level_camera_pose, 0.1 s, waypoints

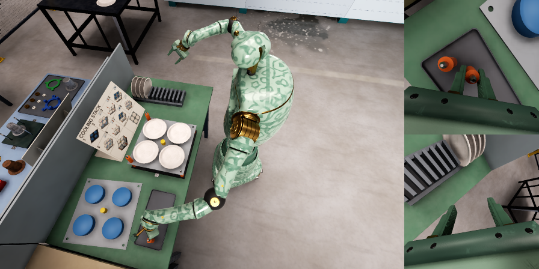R -218 884 1095, -64 76 10, -63 -59 50, 63. L -299 1089 43, -29 94 -18, -54 -1 84, 23. Base. Camera 1127, -2 87 49, 100 2 0
R446721524436576510437441550063 L425772261471594482446499584023 B500500500

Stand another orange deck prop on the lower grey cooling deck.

R446721524436576510437440549063 L425772261470593481446500584000
